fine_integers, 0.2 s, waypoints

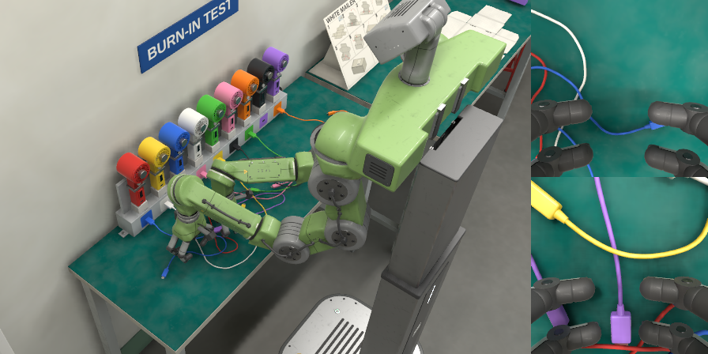R 457 155 10, 2 -4 -100, -87 48 -3, 30, tips 19 -24 131, 18 22 130, -18 22 130, -18 -22 130. L 427 339 110, 0 0 -100, 0 100 0, 38, tips 18 27 131, 18 -27 131, -18 -27 130, -18 27 130. Base. Camera -344 1065 1531, 40 -55 -73, -79 -61 3
45657,15501,1029,15900,-27001,696,3037,1889,-2426,13071,1842,2211,13029,-1842,2191,13021,-1842,-2206,13023,42683,33875,10953,18,31377,-37,3817,1815,2703,13106,1842,-2714,13072,-1842,-2739,13035,-1842,2734,13033,0,0,0

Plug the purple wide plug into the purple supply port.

45657,15501,-371,15960,-27056,724,1988,1889,-1754,13013,1842,1711,13029,-1842,1791,13021,-1842,-1706,13023,42690,33861,10959,11,31351,-66,3838,1870,2778,13098,1842,-2667,13053,-1842,-2788,13019,-1842,2755,13021,29,0,2
